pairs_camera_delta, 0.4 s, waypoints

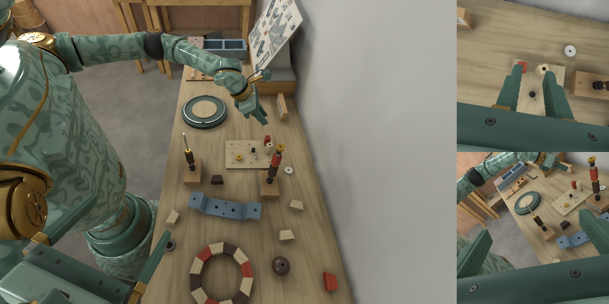R -147 101 314, 26 -54 80, 89 45 1, 110. L 120 -117 745, 58 50 64, -4 80 -59, 27. Base. Camera 705, 0 -59 -81

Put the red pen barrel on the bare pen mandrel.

R: position x=+0 y=+0 z=+0 rotation rx=+0.1 ry=+0.0 rz=+0.0 | L: position x=+33 y=+61 z=+102 rotation rx=+0.4 ry=-3.0 rz=-6.2 | base forward=+0 left=+0 turn_left=+0.0
